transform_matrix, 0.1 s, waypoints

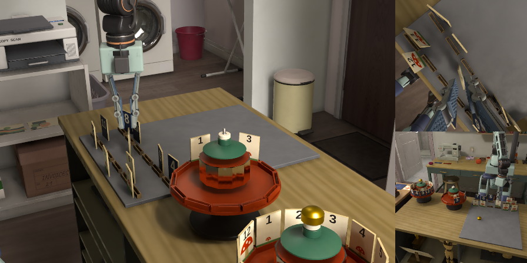R 445 58 102, 0 0 -100, 95 -32 0, 16. Base. Camera 119 -1088 582, 37 84 -40, 91 -42 -3
matrix: 0.323 0.946 -0.003 0.445 0.946 -0.323 -0.004 0.058 -0.005 -0.002 -1.000 0.102; gripper: 0.016
base: 0.000 0.000 0.000

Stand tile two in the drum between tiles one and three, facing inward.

matrix: 0.334 0.943 -0.003 0.445 0.943 -0.334 -0.003 0.058 -0.004 -0.002 -1.000 0.102
